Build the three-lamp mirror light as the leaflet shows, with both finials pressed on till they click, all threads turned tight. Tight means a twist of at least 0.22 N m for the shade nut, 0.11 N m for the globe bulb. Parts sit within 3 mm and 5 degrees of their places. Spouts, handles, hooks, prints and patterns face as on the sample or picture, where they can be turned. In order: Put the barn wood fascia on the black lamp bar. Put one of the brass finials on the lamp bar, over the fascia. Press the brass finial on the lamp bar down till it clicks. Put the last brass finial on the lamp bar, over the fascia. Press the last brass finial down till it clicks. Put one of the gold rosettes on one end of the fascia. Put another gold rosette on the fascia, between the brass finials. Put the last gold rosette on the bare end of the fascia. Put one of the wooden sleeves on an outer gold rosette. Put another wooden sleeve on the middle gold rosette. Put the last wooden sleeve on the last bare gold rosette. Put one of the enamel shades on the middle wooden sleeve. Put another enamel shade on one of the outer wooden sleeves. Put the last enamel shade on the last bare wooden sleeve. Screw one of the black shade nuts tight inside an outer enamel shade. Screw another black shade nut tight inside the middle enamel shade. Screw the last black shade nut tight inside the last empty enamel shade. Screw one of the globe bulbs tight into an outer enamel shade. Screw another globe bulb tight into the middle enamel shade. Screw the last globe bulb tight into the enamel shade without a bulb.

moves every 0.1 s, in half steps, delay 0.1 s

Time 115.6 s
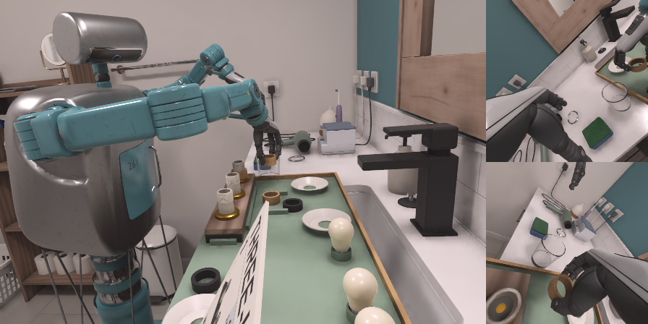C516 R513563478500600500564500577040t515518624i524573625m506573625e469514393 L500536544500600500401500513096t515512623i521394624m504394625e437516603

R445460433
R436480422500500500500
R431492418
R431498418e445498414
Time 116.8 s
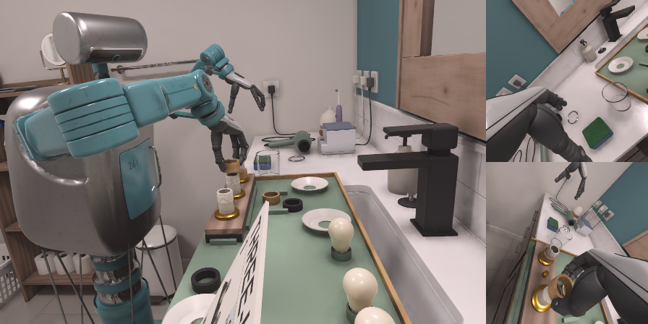C516 R487557447500600500565500576040t515518624i524573625m506573625e448512359 L500536544500600500401500513096t515512623i521394624m504394625e437516603

R503506501
R503514501
R500518500
R500518500
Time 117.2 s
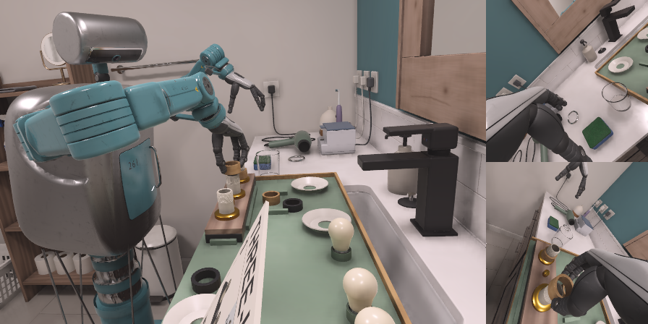C516 R487559447500600500565500576040t515518624i524573625m506573625e448512359 L500536544500600500401500513096t515512623i521394624m504394625e437516603

R500526500
R500536500500502500500
R500544500
R499546498
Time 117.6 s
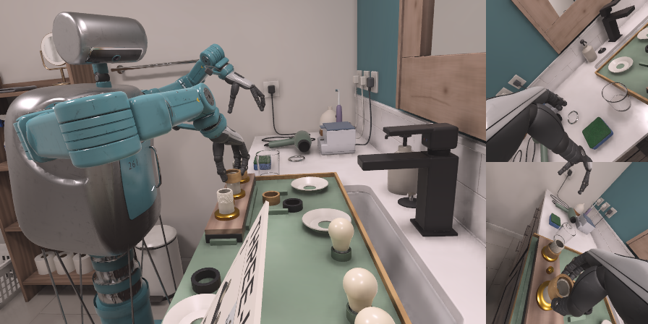C516 R487565447500600500565500576040t515518624i524573625m506573625e448516359 L500536544500600500401500513096t515512623i521394624m504394625e437516603

R500534500
R500522500t500514498
R500510500
hold
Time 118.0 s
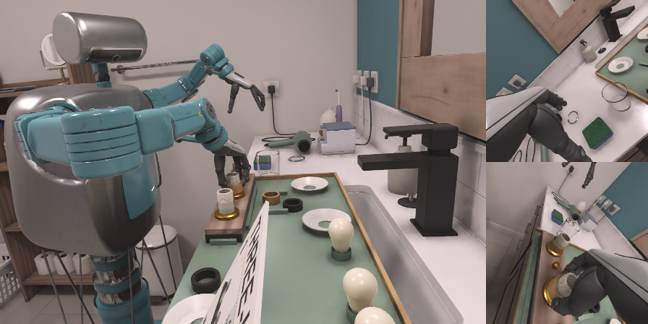C516 R487572447500600500565500576040t515518624i524573625m506573625e449520359 L500536544500600500401500513096t515512623i521394624m504394625e437516603

hold
hold
R500500500500498500500t500510498i500495499m500495498
Rt500503500i500498500m500498500
R500500500500498500500t500499500i500501500m500501500
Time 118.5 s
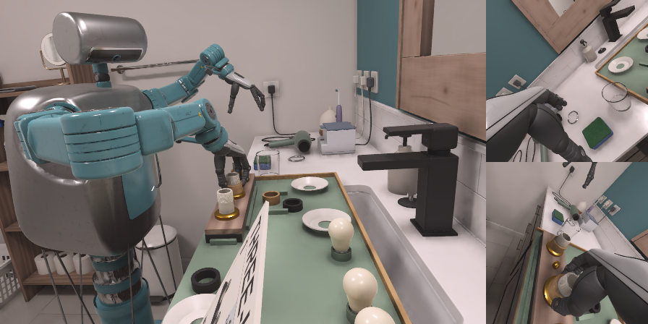C516 R487572447500600500565500576040t515518624i524573625m506573625e449520359 L500536544500600500401500513096t515512623i521394624m504394625e437516603

R500498500t500499500i500502500m500501500
R500486500t500499500i500502500m500502500
R500470500t500498500i500502500m500502500
R500448500t500495500i500506500m500506500e498464504
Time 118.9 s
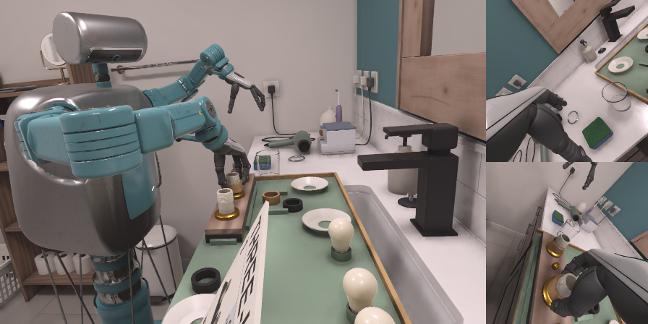C516 R487570447500600500564500577045t514516624i524575625m506575625e449520358 L500536544500600500401500513096t515512623i521394624m504394625e437516603

R503432501500502500500t501493500i500509500m500509500
R510434501500512500500t501495500
R523450502500524500500
R549468507500532500500
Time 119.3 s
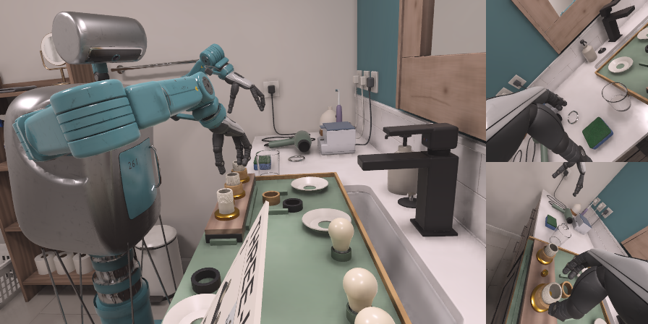C516 R488557447500600500569500573059t515510625i524584626m506584625e448512359 L500536544500600500401500513096t515512623i521394624m504394625e437515603

R576482512500536500500
R590498513500538500500
R586510510500536500500e537496548
R564526508500534500500e529500539
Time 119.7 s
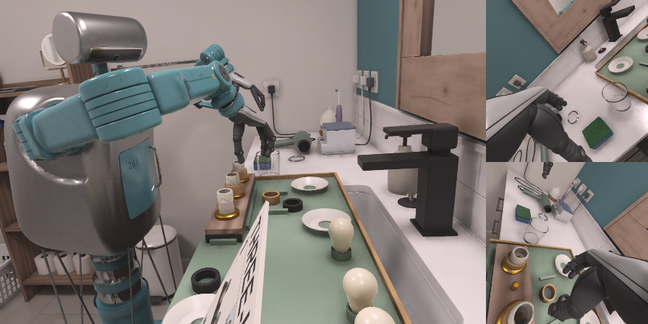C516 R504554449500600500585500552060t515509625i524584625m506584625e454509367 L500536544500600500401500513096t515512623i521394624m504394625e437515603

R538540505499530498500e520510525
R515560502499518498500e514522515
R504572500
R500562500
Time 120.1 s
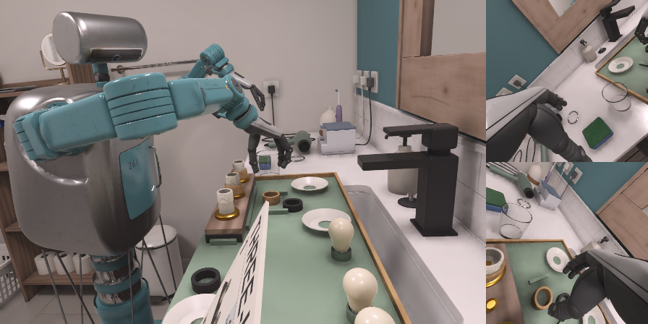C516 R511564450500600500593501537060t515509625i524584625m506584625e459511373 L500536544500600500401500513096t515512623i521394624m504394625e437516603

R497542499
R498520501
hold
R500500500
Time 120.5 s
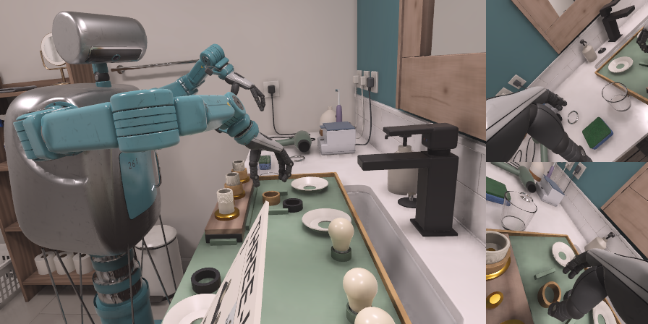C516 R511572450500600500593500537060t515509625i524584625m506584625e460516373 L500536544500600500401500513096t515512623i521394624m504394625e437515603

hold
R499502498
R500510500
R500522500
R500534500
R500542500
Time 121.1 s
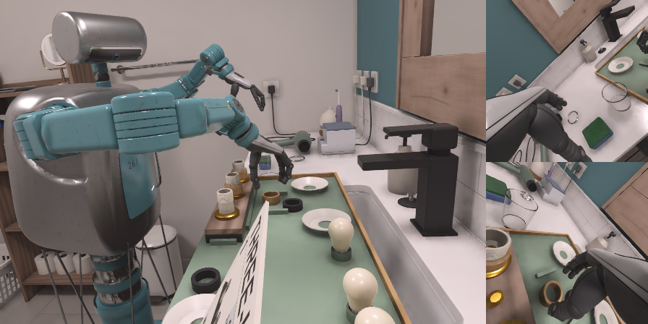C516 R511574450500600500593500537060t515509625i524584625m506584625e460518373 L500536544500600500401500513096t515512623i521394624m504394625e437515603

R500536500502500499500
R500524500
R499512498
hold
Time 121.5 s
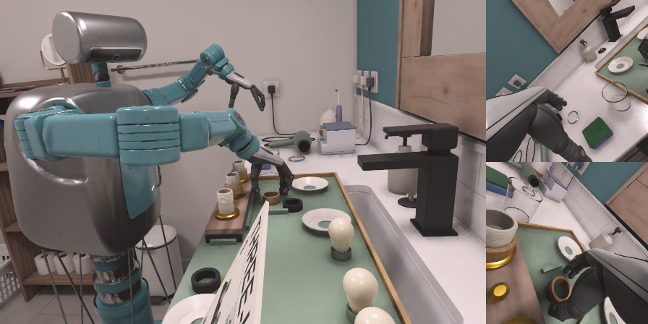C516 R511581450500600500593500537060t515509625i524584625m506584625e460522373 L500536544500600500401500513096t515512623i521394624m504394625e437515603

R500500500
hold
Rt500504500i500497500m500497500
Rt500506500i500495500m500495500
Rt500506500m500495500
Rt500505500i500495500m500495500
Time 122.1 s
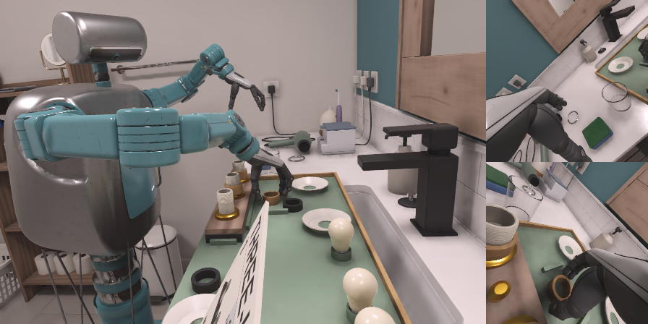C516 R511582450500600500593500537055t515512625i524582625m506582625e460522373 L500536544500600500401500513096t515512623i521394624m504394625e437515603

Rt500504500i500495500m500495500
Rt500504500i500495500m500495500
Rt500504500i500495500m500495500
Rt500499500i500499500m500498500
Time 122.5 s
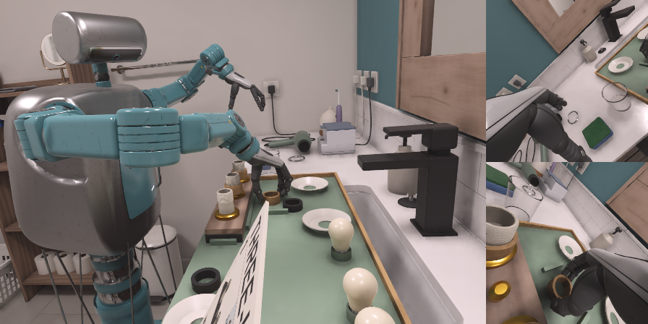C516 R511582450500600500593500537044t515517625i524576626m506576626e460522373 L500536544500600500401500513096t515512623i521394624m504394625e437515603

Rt500505499i499498499m500498499
Rt500510498i499496499m500496498
R500498500t501515497i499494499m500495498
R500488500t501513498
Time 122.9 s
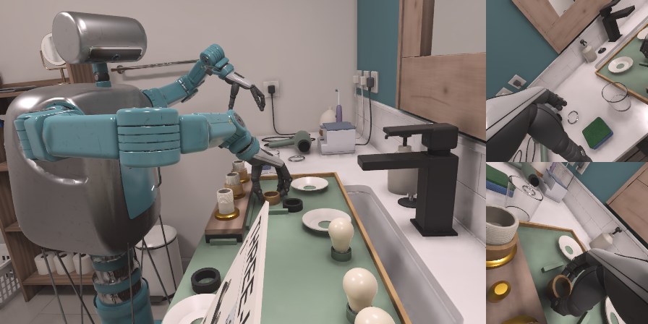C516 R511582450500600500593500537041t515518624i524575625m506574625e460522373 L500536544500600500401500513096t515512623i521394624m504394625e437515603

R500472500t501513498i499493499m500493499e500478500
R500448500e498462501
R500426500
R499408498
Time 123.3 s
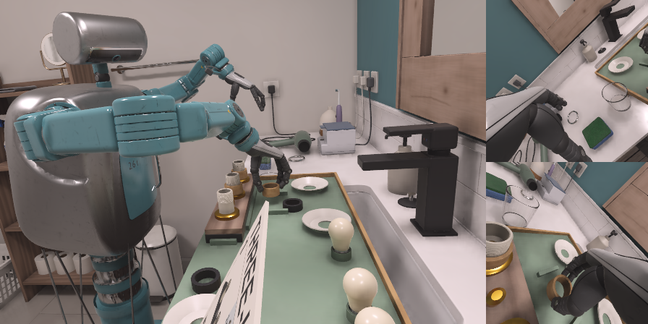C516 R511574450500600500593500537041t515519624i524575625m506574625e460518373 L500536544500600500401500513096t515512623i521394624m504394625e437516603

R493408493
R471424468
R448446443
R436464427e435480429
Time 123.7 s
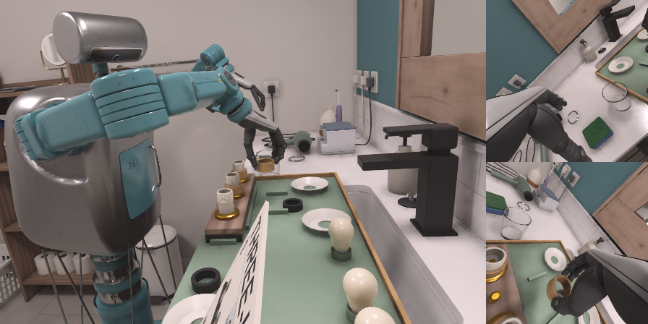C516 R507556445500600500593499537041t515519624i524575625m506574625e457509370 L500536545500600500401500513096t515512623i521394624m504394625e437515603

R433474422
R430482421499502503500
R430488421
R436502427
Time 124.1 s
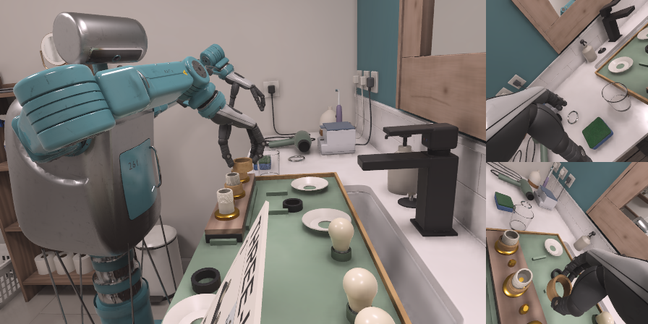C516 R492551429500600500593500536041t515519624i524575625m506574625e441507354 L500536544500600500401500513096t515512623i521394624m504394625e437516603

R445514438
R467524462
R487526487
R499518498
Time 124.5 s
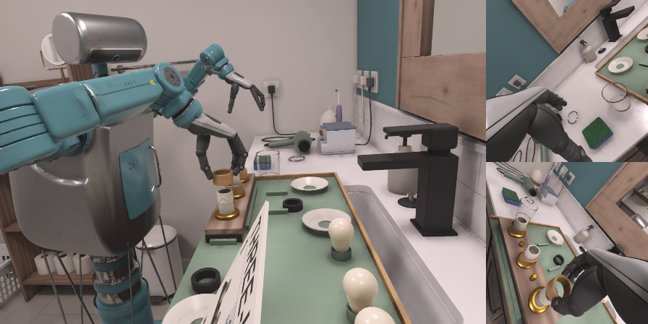C516 R483554418500600500593500536041t515519624i524575625m506574625e426512344 L500536544500600500401500513096t515512623i521394624m504394625e437516603

hold
hold
hold
R501506502
R500514500
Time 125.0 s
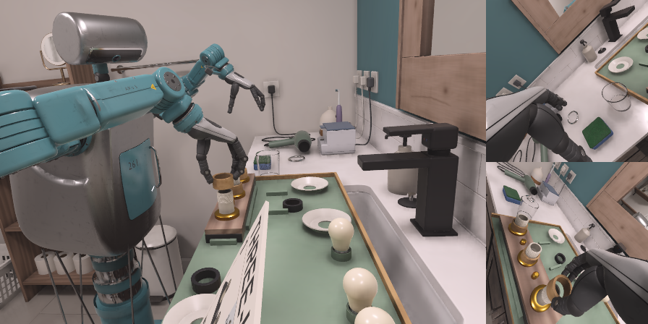C516 R483556418500600500593500536041t515519624i524575625m506574625e426513344 L500536544500600500401500513096t515512623i521394624m504394625e437516603

R500518500
R500520500
R500528500
R500536500
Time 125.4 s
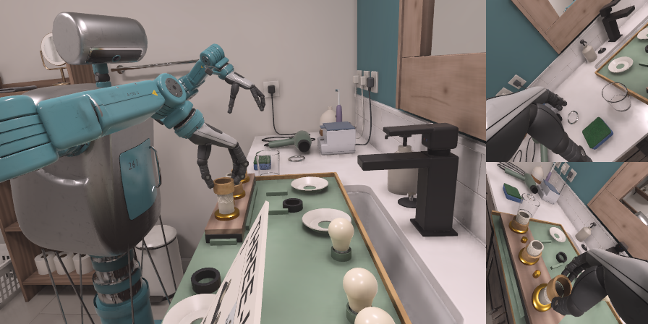C516 R483559418500600500593500536041t515519624i524575625m506574625e426514344 L500536544500600500401500513096t515512623i521394624m504394625e437516603

R500542500e498510497
R500544500
R500534500t500513498i500493499
R500524500
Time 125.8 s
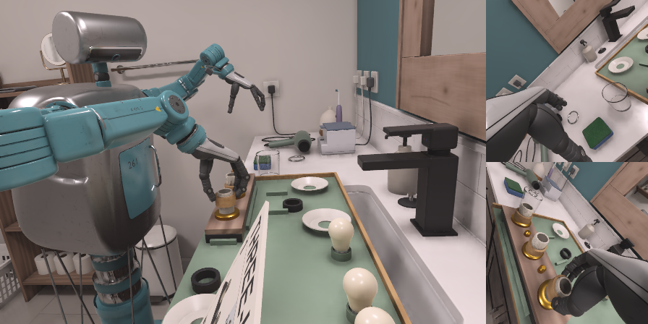C516 R483567418500600500593500536041t515519624i524575625m506574625e426517344 L500536544500600500401500513096t515512623i521394624m504394625e437515603

R500510500
hold
hold
R500500500t500507499i500497500m500497499
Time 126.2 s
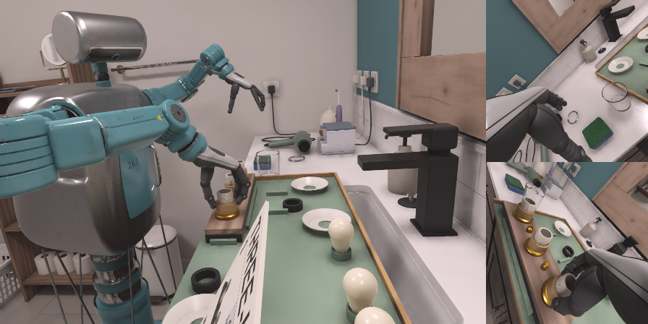C516 R483570418500600500593500536041t515519624i524574625m506574625e426519344 L500536544500600500401500513096t515512623i521394624m504394625e437515603

R500500500500498500500t501500500i499500500m500499500
Rt500499500i500501500m500501500
R500498500t500499500i500502500m500502500
R500488500t500498500i500502500m500502500
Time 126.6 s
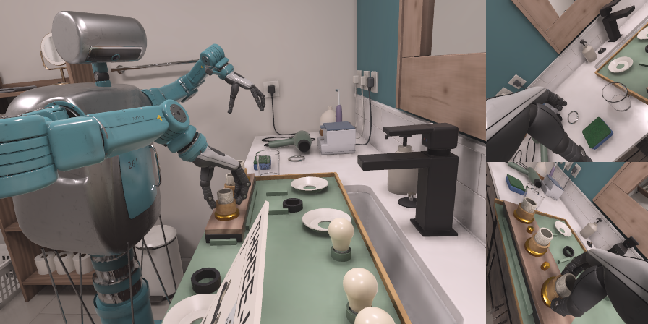C516 R483570418500600500593500537043t515517624i524575625m506575626e426519344 L500536544500600500401500513096t515512623i521394624m504394625e437515603

R500470500t500497500i500503500m500503500
R500440500t500494500i500506500m500507500
R500416500
R500406500t500497500
